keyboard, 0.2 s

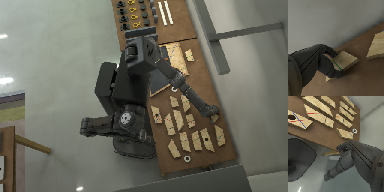R -26 1553 308, -32 95 5, 93 32 -15, 81, tips 13 -10 103, 18 89 104, 3 90 105, -11 90 102, -24 88 86. L 456 1629 513, 1 100 0, -88 1 -47, 45, tips 13 -9 104, 20 -67 105, 5 -67 105, -8 -34 55, -18 -33 50. Base. Camera 1645, -2 93 38, 100 3 0

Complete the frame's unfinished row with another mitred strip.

L> x17 thumb 2 -17 -7 index -1 9 -2 middle -1 8 -2 ring 0 0 -1 little 1 0 -1
